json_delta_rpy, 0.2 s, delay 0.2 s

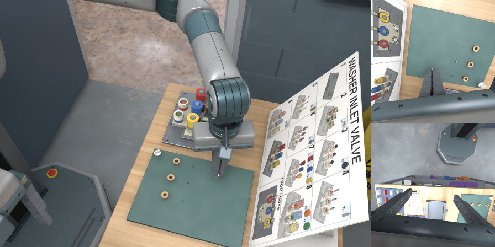R 475 -278 238, 0 0 -100, 0 100 0, 128. L 690 107 36, 0 0 -100, -90 -43 0, 3. Camera 777 -346 776, -23 59 -78, 93 36 0

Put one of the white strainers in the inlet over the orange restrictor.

{"left": {"position": {"x": -5.3, "y": 5.5, "z": 32.0}, "rotation": {"roll": 0.1, "pitch": 0.1, "yaw": -0.5}, "grip": 0.00}}
